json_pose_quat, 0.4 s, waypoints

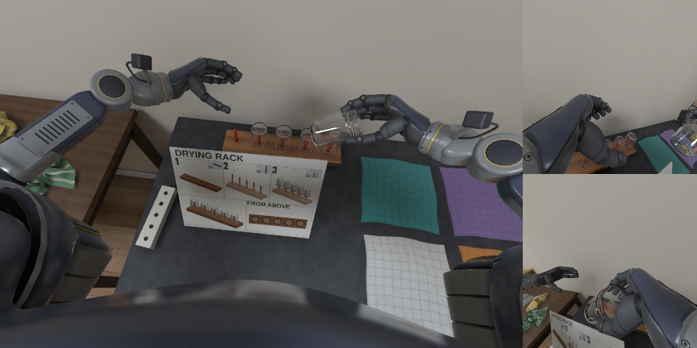R 418 -146 404, -2 88 -48, 99 9 12, 54, tips 14 12 124, 21 80 126, 3 82 126, -13 76 122, -28 90 109. L 496 118 390, -4 -86 -51, -98 13 -14, 78, tips 15 0 124, 21 -93 126, 4 -93 126, -13 -94 122, -28 -95 107. Base. Head 6 64. Camera 94 6 800, 43 4 -90, 10 -99 0
{"right": {"position": [0.418, -0.146, 0.404], "rotation": [0.340, -0.559, -0.653, -0.381], "gripper": 0.054, "thumb": [0.014, 0.012, 0.124], "index": [0.021, 0.080, 0.126], "middle": [0.003, 0.082, 0.126], "ring": [-0.013, 0.076, 0.122], "little": [-0.028, 0.090, 0.109]}, "left": {"position": [0.496, 0.118, 0.390], "rotation": [0.327, 0.546, -0.676, 0.372], "gripper": 0.078, "thumb": [0.015, 0.000, 0.124], "index": [0.021, -0.093, 0.126], "middle": [0.004, -0.093, 0.126], "ring": [-0.013, -0.094, 0.122], "little": [-0.028, -0.095, 0.107]}, "base": [0.000, 0.000, 0.000], "head": [0.101, 1.120]}

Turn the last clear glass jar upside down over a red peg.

{"right": {"position": [0.437, -0.078, 0.409], "rotation": [0.467, -0.517, -0.536, -0.477], "gripper": 0.039, "thumb": [0.016, 0.033, 0.121], "index": [0.020, 0.069, 0.124], "middle": [0.004, 0.073, 0.124], "ring": [-0.012, 0.074, 0.121]}, "left": {"position": [0.461, 0.121, 0.401], "rotation": [0.446, 0.520, -0.567, 0.458], "gripper": 0.079, "middle": [0.004, -0.094, 0.126]}, "head": [0.101, 1.119]}
